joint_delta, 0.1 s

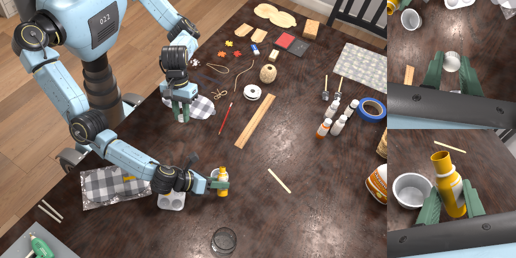R joints 53 13 -21 40 -99 47 -110, 724 -163 832, 65 65 -40, 70 -32 64, 32. L joints 70 -8 -51 74 -135 103 156, 513 -102 962, 28 -20 -94, -96 -10 -27, 24. Torso joints 210. Camera 916 -687 1885, -30 50 -81, 82 57 4

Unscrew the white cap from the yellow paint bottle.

R495501491510487482484494 L500500500500500500500476
